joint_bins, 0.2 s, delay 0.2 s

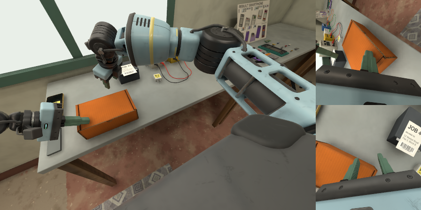R joints 126 17 -91 76 -103 75 21, 665 -54 122, 38 10 -92, 61 -78 17, 50. L joints 85 41 -52 100 -81 65 -119, 535 87 82, 5 -79 -61, -28 57 -77, 0. Torso joints 342. Base. Camera 202 -37 448, 57 -31 -76, -48 -88 0

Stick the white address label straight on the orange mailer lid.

124 152 126 154 108 100 93 102 128 128 128 128 128 128 128 1 128 128 128 128
